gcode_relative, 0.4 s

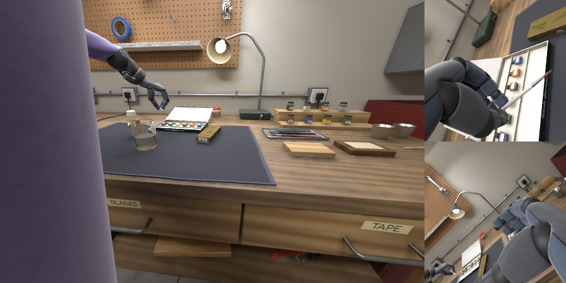R 450 -116 330, -28 96 -8, 96 28 -3, 83, tips 17 -11 104, 26 92 107, 7 92 107. L 430 693 114, 12 16 -98, -99 10 -10, 0, tips 17 -33 105, 26 -48 106, 7 -48 106. Head 52 21. Camera 219 74 198, 58 73 -37, 78 -62 0

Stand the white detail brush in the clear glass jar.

T1 G91 G1 X-0.1 Y0.7 Z0.1
T2 G91 G1 X-15.0 Y-18.9 Z21.5 A10.7 B-3.5 C-6.0 S0.5
